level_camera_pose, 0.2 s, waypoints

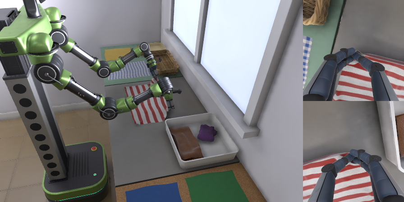R 122 899 1137, 24 97 3, 3 3 -100, 0, tips 0 -7 145, 12 0 145, -12 6 147. L 26 899 1524, 22 97 8, 43 -3 -90, 0, tips 0 6 146, 12 -4 147, -12 -5 147. Base. Camera 975, 0 60 80, 100 1 0
R531725534524597503503503400000t500500500i500500500m500500500 L507725631522597508543497410000t500500500i500500500m500500500 B500500500

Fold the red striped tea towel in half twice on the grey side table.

R519721531549587503501503400000t500511495i500495497m500490496 L495721628544587520546498411000t500488494i500509496m500510496
